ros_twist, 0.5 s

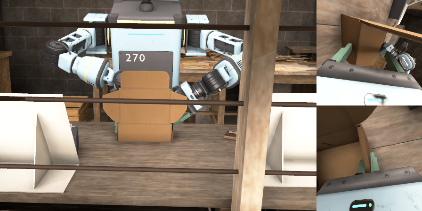R 529 -86 23, 52 -1 -85, -1 -100 0, 9. L 521 103 104, -1 -81 -59, 0 -59 81, 97. Base. Camera 1903 64 491, -97 0 -26, 0 100 1

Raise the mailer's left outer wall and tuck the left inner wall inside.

right_twist: {linear: {x: 0.000, y: 0.000, z: 0.000}, angular: {x: 0.00, y: 0.00, z: 0.00}}
right_gripper: {position: 0.008}
left_twist: {linear: {x: -0.001, y: -0.020, z: -0.052}, angular: {x: 1.24, y: -0.04, z: 0.00}}
left_gripper: {position: 0.062}
cmd_vel: {linear: {x: 0.000, y: 0.000}, angular: {z: 0.000}}
